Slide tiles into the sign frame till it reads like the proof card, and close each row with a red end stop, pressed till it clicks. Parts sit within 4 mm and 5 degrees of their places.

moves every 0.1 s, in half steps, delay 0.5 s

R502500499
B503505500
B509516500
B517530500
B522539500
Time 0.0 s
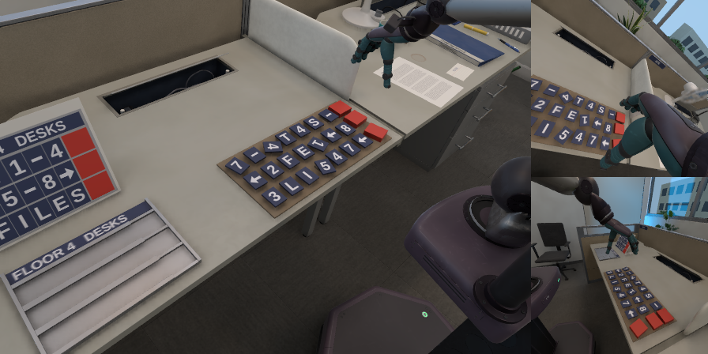C546 R577620460500600500451500587096t515488623i521606624m504606625r487607622l472604602e642538371

B522538500
B517528500
B508513500
hold
R510496499
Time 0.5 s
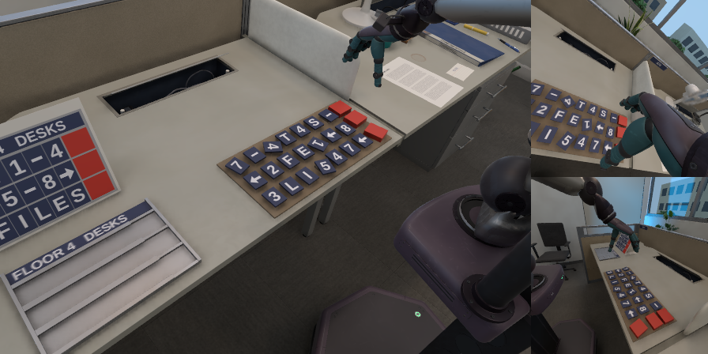C546 R568620460500600500451500587096t515488623i521606624m504606625r487607622l472604602e635538371

hold
hold
hold
hold
hold
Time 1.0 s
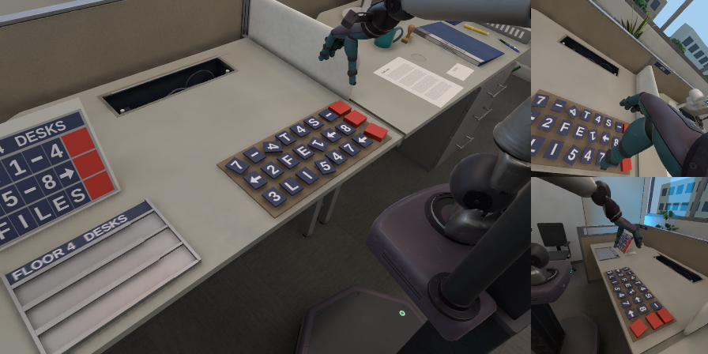C546 R557620461500600500451500587096t515488623i521606624m504606625r487607622l472604602e622538371

hold
Rr500499500
Ri501500500m501500500r500480501l501492504
Ri502500500m502500500r501448487l503463506
Rr502437457l507439486
Ri502500500r502456447l507445457
Rr502484459l505472452
Rr501498486l501496471
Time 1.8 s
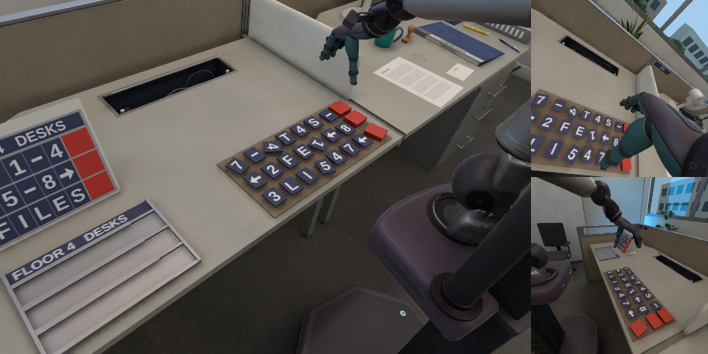C546 R556621461500600500451500587096t515488623i521606624m504606625r487607622l472604602e622538371

Rr500500498l500501491
R499502498500498500500t500505501i500493501m500494500r500500497l500500497
R489518491500486500500t500512501i500485501m500488500
R475536483500470500500t500512501i500486501m500488500l500500499
R461560473500452500500t500513500i500489500m500488500
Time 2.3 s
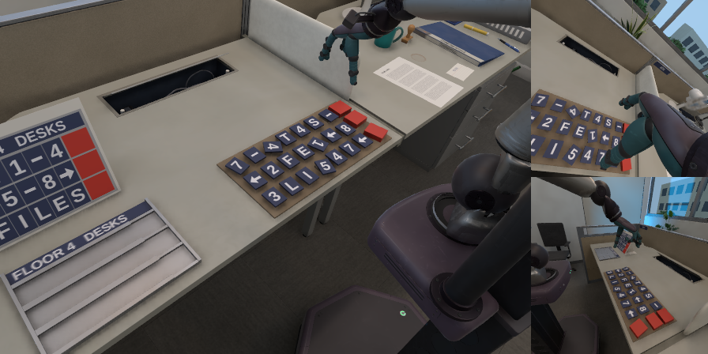C546 R556620461500600500451500587096t515488623i524605624m506606625r490540572l480538570e622538371

R451574466500440500500t500512500i500489500m500488500
R443584462500434500500t500513500i500489500m500488500
R442584465501432502500t500502500i500501500
R441588463501428502500t500511500i500497500r500501499l500500499
R435594458501422502500t500501500i500497500m500498500r500501500l501500500e427516579
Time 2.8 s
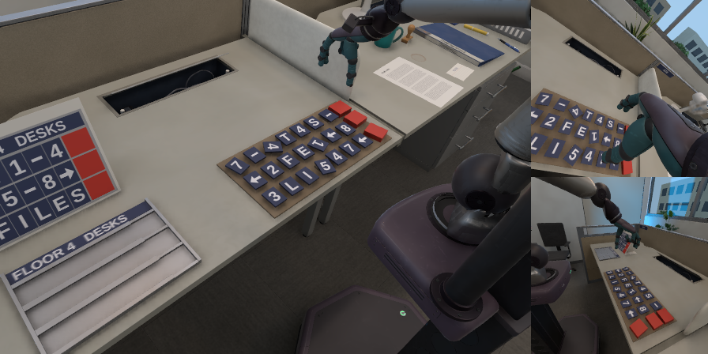C546 R555623459500600500445500584081t515498624i524592626m506596625r490540566l479539559e621538372

R430602454501418502500t500504500i500496500m500497500l500500501
R425606453499414503500t500505499i500497499m500496499l500500501
R425608451499412503500t501523496i499490498m500488497r500500498l500500498
R425606451499412503500t500504500i500497500m500498500r500500499l500500499
R427606451499414503500t500495501i500501501m501502501r500499500
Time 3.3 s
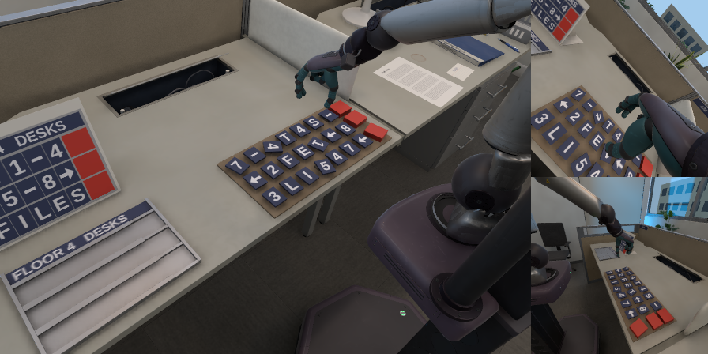C546 R543640452501600500413501550057t515511624i524584626m506582625r490540566l479539559e608539380

R430602454499418503500r500500501l500500501
R437592458499424503500i500503500
R448574465499436503500m500501500e429568553
R461556471499450503500
R474538479500468500500
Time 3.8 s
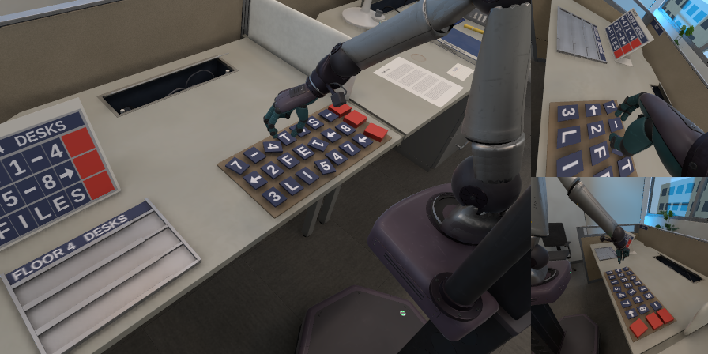C546 R527662443501600500400501490030t516528623i523573624m506573624r490540565l479539558e591546401

R485528488500480500500
R494520494
R499516498
hold
hold
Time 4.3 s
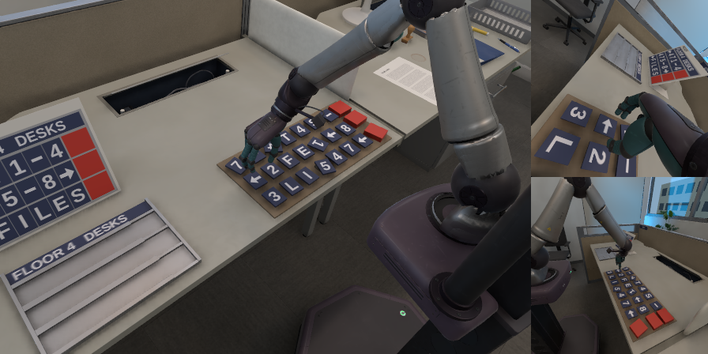C546 R514681434500600500419500441047t515516625i524578625m507578625r490540566l479539559e575561416

hold
hold
hold
hold
R504496499
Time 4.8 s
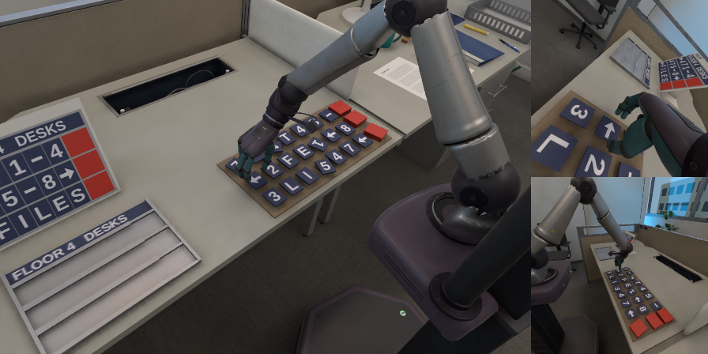C546 R512686433500600500425500434048t515516625i524578625m507578625r490540566l479539559e572565419

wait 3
R504512499
R504526499500502500500
R504534499
R504532499
R504524499
R504516499
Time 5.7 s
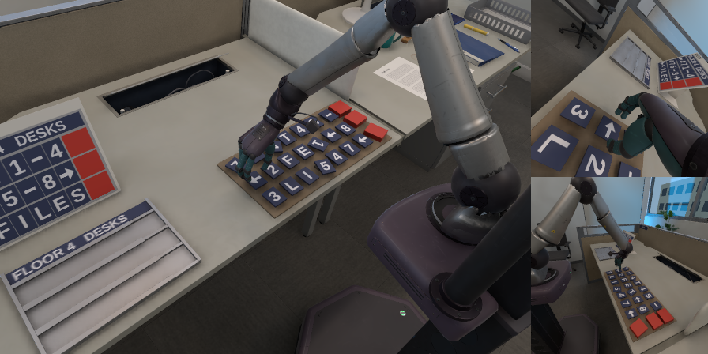C546 R512686433500600500424500435048t515516625i524578625m507578625r490540566l479539559e572565419

hold
R503502501
hold
hold
hold
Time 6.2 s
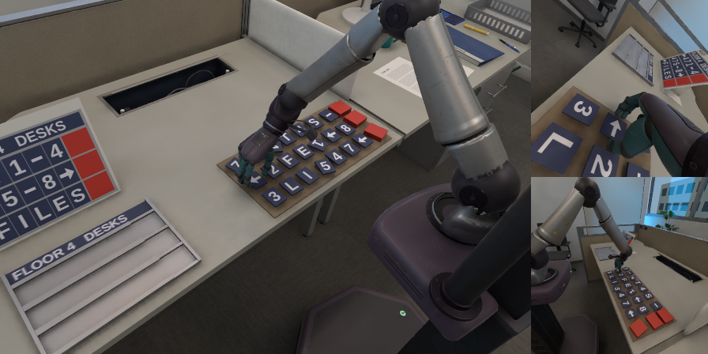C546 R512692432500600500424500435048t515516625i524578625m507578625r490540566l479539559e570568421

Rt500505500i500495500m500495500
hold
Ri500495500m500495500
R501498497t500510498i500496499m500496499r500500499l500500499
Rt501522495i499491498m499492497r500500497l501500498
Rt502530491i499487497m499488496l501500497
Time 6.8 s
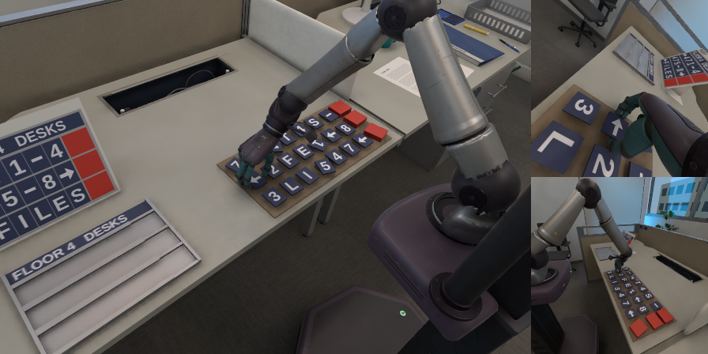C546 R512693433500600500424500435048t515516625i524578625m507578625r490540566l479539559e570569422

Rt502526493i499488498r500500497
Rt502524494i499487498r500500497l501500497
R502496499t502522495i499488498r500500497
R502486499t502519495i499490498m500490497r500500497l500501498
R499474498t502516496i499492498m500492498r500500497l500500498
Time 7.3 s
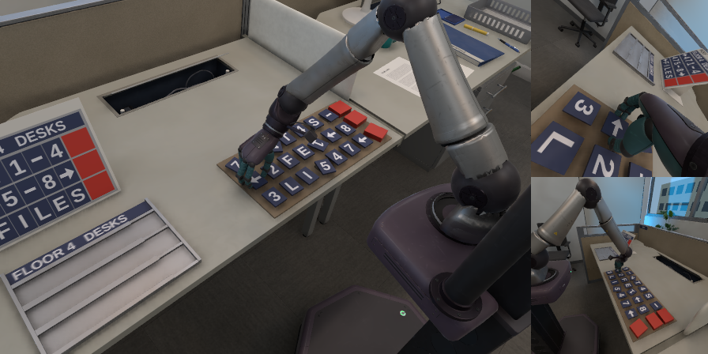C546 R512693432500600500424500435039t515520624i524574625m506575625r490540564l479539558e570569422

R484462489t501514498i499493499m500493499l500500498
R465454476t501513498m500494499r500501497l500501498
R437458458t501514497m500493498e478488459
R418466445500498500500t501514497l500501499e465498457
R403480436t501513497r499501499l500501499e454510458
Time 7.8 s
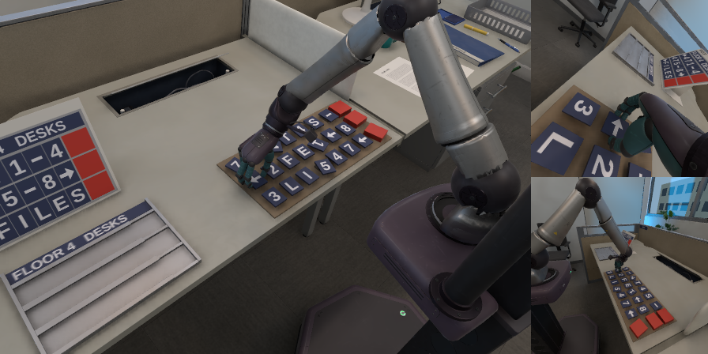C546 R512692432500600500424500435039t515521624i524574625m506574625r490540560l479540554e570568422

R397488431501498502500t501513498m500494499e449520462
R394496430t501514498r499501499l500501499e445526461
R394496428501498502500t501515497m500493498r500502499
R392498429
R392498429t501514497
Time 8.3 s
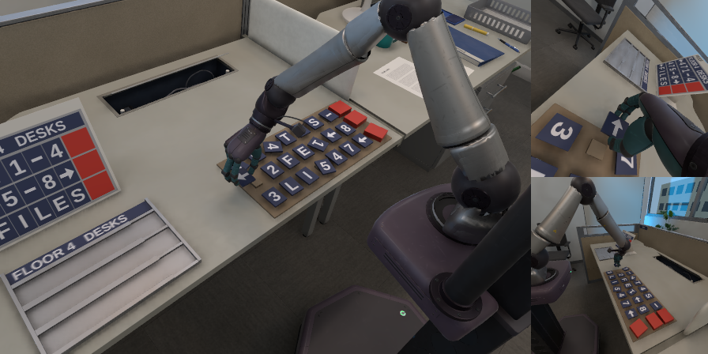C546 R501684425501600500424500435039t515520624i523574625m506574625r491541557l479541552e568565415

R392498431t501513498m500494499
R392498431501498502500i500494499e442552452
R397498431e442556452
R403500436t501512498e446558453
R418506445t501511498m499494498
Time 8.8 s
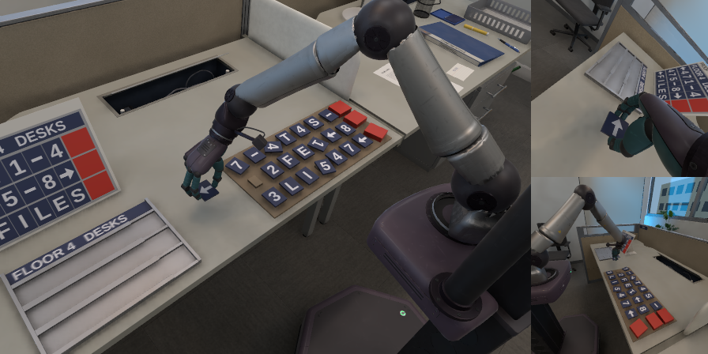C546 R478683411500600500425500434039t515520624i523574625m507574625r490543556l478542551e557570407

R437514456i499495499m499495498
R456522468t501510498
R472528480
R486526490t501513498i499494499m500494499
R496520495t501516497i499492499m500493499
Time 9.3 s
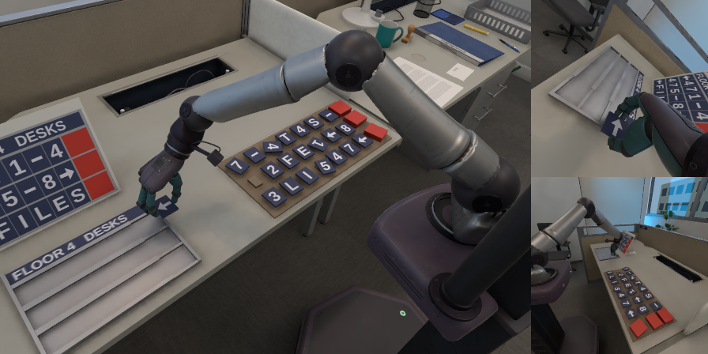C546 R456683396500600500426500433039t515520625i524574625m507575626r490543556l478542551e545581397

R501512497t501518496m500492498
hold
Rt501516497
R503498501500498500500t500514497m500493498
Rt500513498i500493499
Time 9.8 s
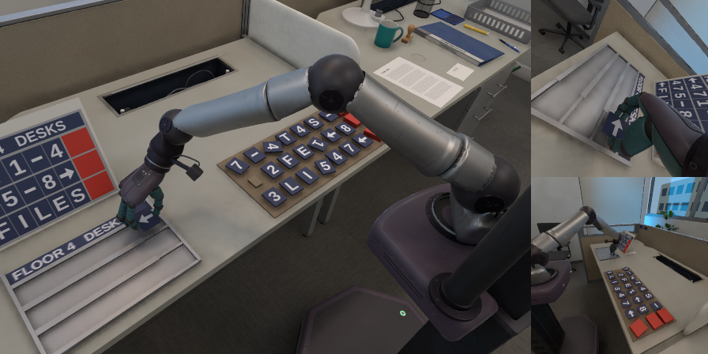C546 R448689391500600500426500433040t515520624i523574625m506574625r490543556l478542551e539590393

Rm500494498
Rt501512498
Ri499494499
Rt501512498m500495499
Rt501511498i499495499
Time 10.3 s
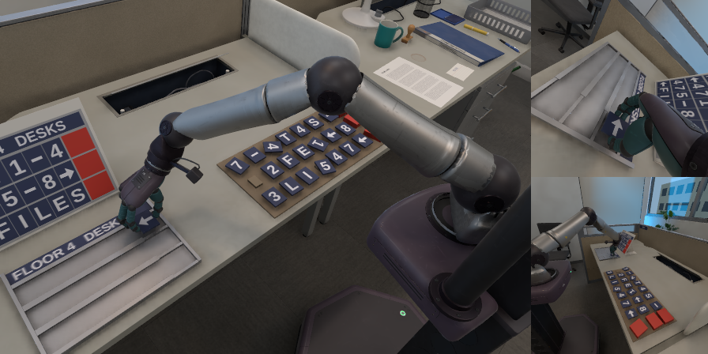C546 R448690391500600500426500433039t515520624i523574626m506574625r490543556l478542551e539591394

hold
hold
R503506495
R502516493t501513498i500493499m499494499
R502522493t501514497m499493498
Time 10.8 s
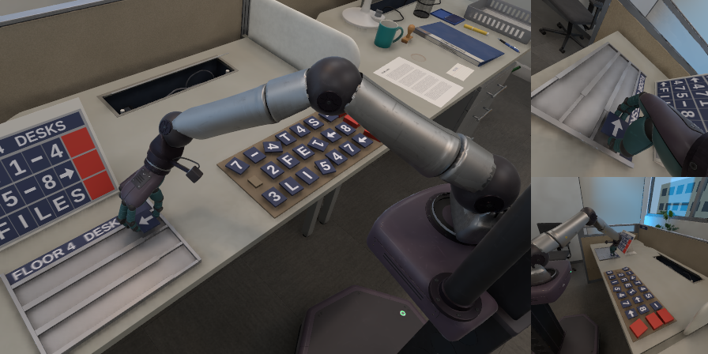C546 R448690391500600500426500432040t515520625i523574626m507574625r490543556l478542551e539592394

R501518497
R501510502
hold
R499500504
hold
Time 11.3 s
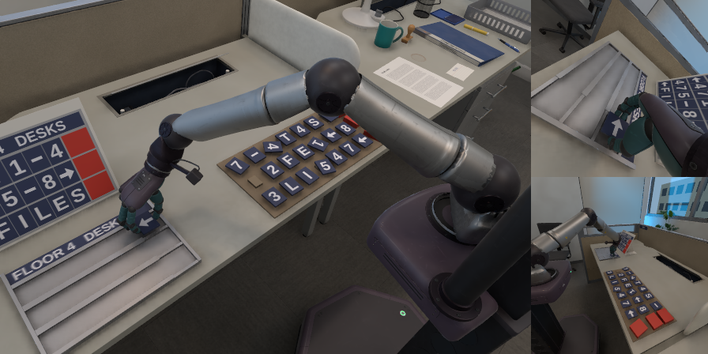C546 R448692390500600500426500432040t515520624i524574625m506575625r490543556l478542551e538592394

hold
hold
Rt500510498i499495499m500495499
R502498499t500503500i500498500m500498500
Rt500499500i500501500m500501500
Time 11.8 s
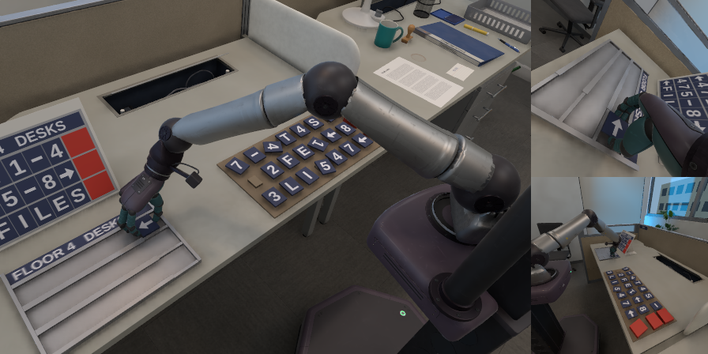C546 R447694391500600500426500432039t515520624i524574625m506574625r490543556l478542551e538594394

Rt500497500i500503500m500503500
Rt500497500i500504500m500504500
hold
Rt500498500m500501500r500498502l500499502
Rr500498504l500498504
hold
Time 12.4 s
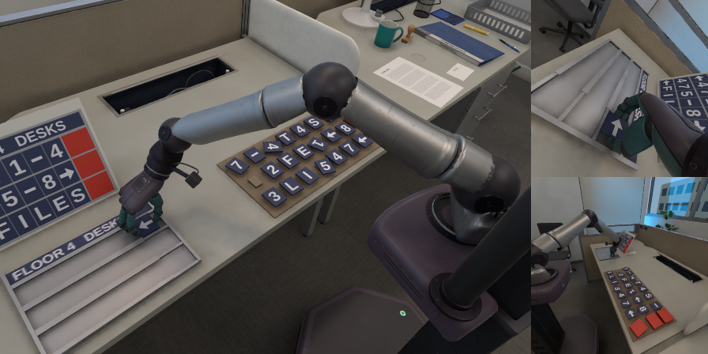C546 R447694391500600500426500432041t515519625i524575626m506575625r490543556l478542551e537595394

R503496497l500500502
Rt500498500r500500501l501500501
hold
hold
R502498499
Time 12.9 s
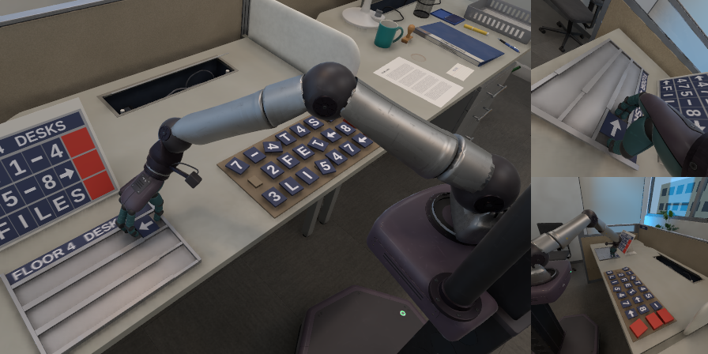C546 R447694391500600500426500432047t515516624i524579626m506578625r490542558l478541552e537595394

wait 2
R496498493494500506500
R489496485489500512500
R475494475486500515500r500500502l500500501
R463492464486500515500t500501500
R454494456489500512500l500500501
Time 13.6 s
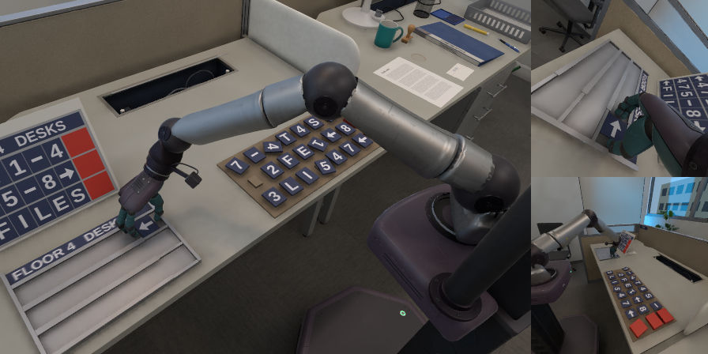C546 R447694391500600500426500432048t515515624i524579626m506578625r490541560l479540555e537594394

R453496453l500500501
R461498458
R471498470
R485498482
hold
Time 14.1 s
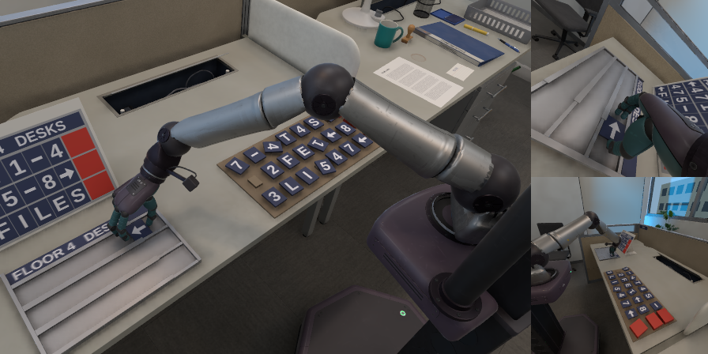C546 R442693386492599493427489433049t515515624i524579626m506578625r490541562l478540556e537597397

hold
hold
R505486503e499494492
R509474508e506480494
R524454521502500499500r500499501l501500501
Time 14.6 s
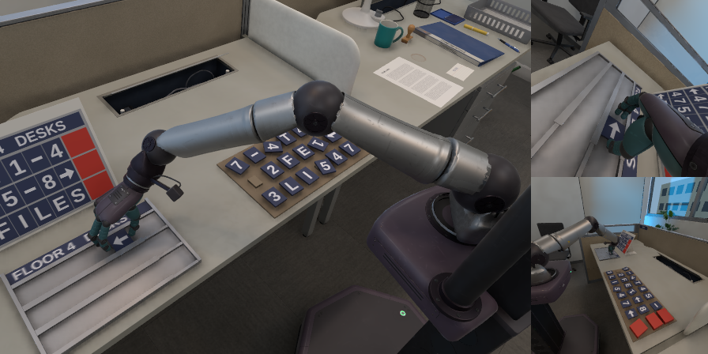C546 R434693379490599491427487433048t515515624i524579626m506578625r490541562l478540556e534603393

R542444537r500500502
R562446559503502497500l500500502
R580458575504502494500r500500502
R592474587506502492500
R601486593506500492500
R604494598506500492500r500499501l501499501e546450542
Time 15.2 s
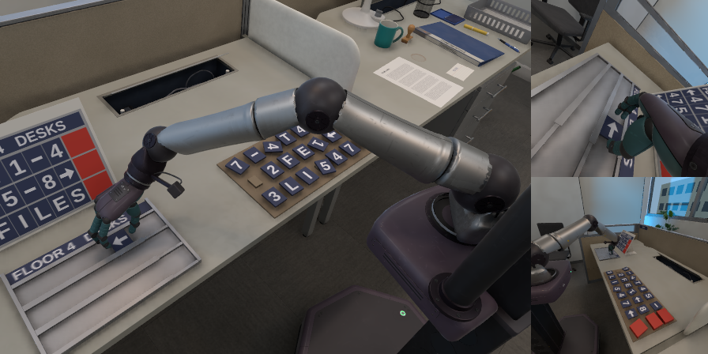C546 R436690380490599491427487433048t515515624i524579626m506578625r490541562l478540557e535600393

R604498598506500494500e545456540
R604498598506500494500r500500501e544460538
R604498598506500494500e544464538
R604498598504500492500e542470539
R604498598504500492500e542474539
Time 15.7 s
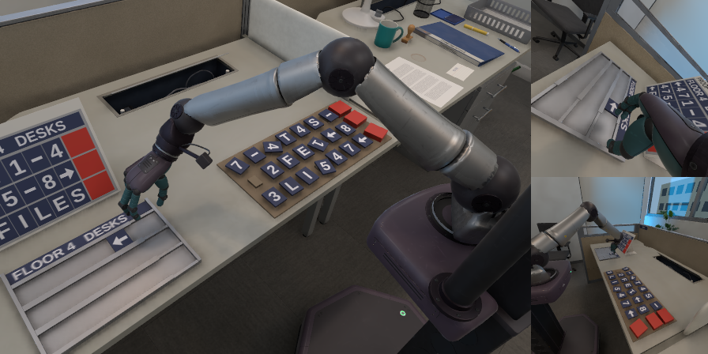C546 R451682396493600494426491434048t515515624i524579626m506578625r490541565l478540559e544584400

R604498598e546478542
R607498599e546482544
R607498599e547486545
R605498600500502500500e547490545
R604498598e545494546
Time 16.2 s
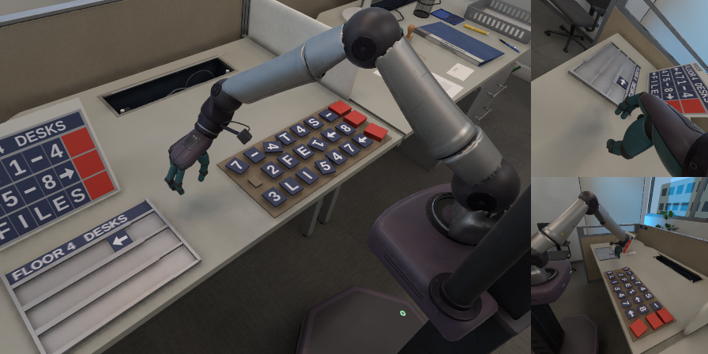C546 R473682417498600499425497433048t515515624i524579626m506578625r490540566l479539560e554575409

R604500598e545498546
R606500597e542504545
R605500600
R605500600
R605498600
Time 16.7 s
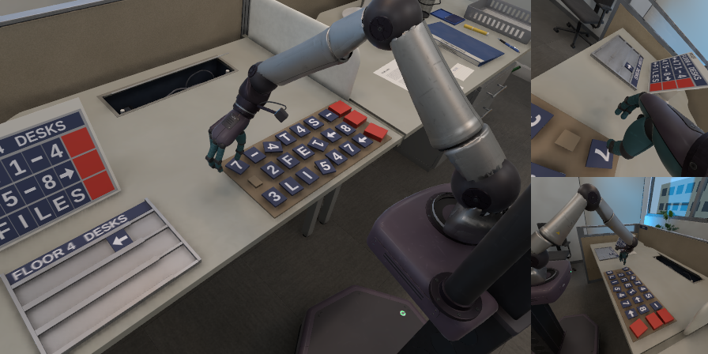C546 R495682438500600500425500434048t515515624i524579626m506578625r490540566l479539560e564571418

R605498600
R604498598e538522544
R601500595500502500500e535526543
R595502588
R582504574
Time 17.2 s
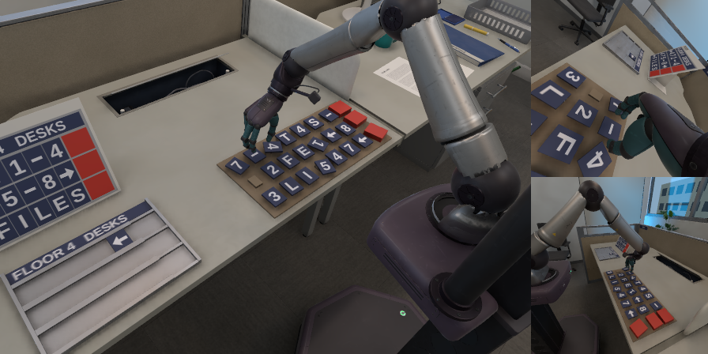C546 R517682459500600500425500434048t515515624i524579626m506578625r490540566l479539560e574571428

R566506560
R546512542
R530516526
R515518512
R508514504
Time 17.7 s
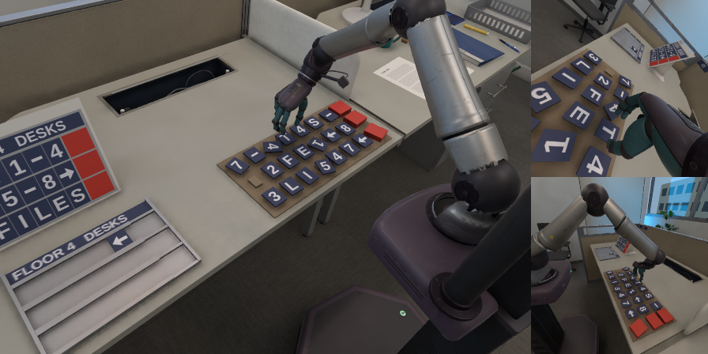C546 R538682480499600500424499435048t515515624i524579626m506578625r490540566l479539560e583575438

R502510499
hold
hold
hold
R499512503500502500500
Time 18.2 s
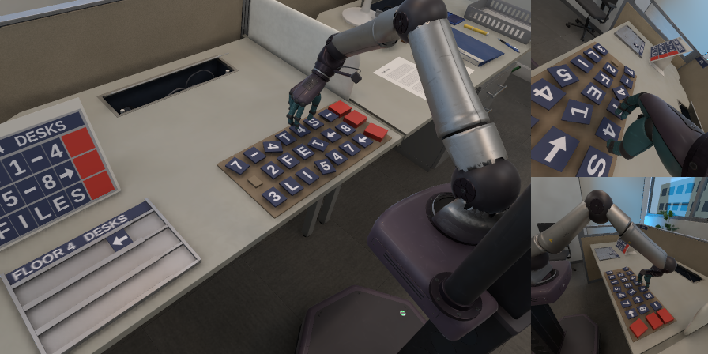C546 R548685489500600500424500435048t515515624i524579626m506578625r490540566l479539560e587580443

R497524505500504500500
R497532505
R499530503
R500522500
R501514497
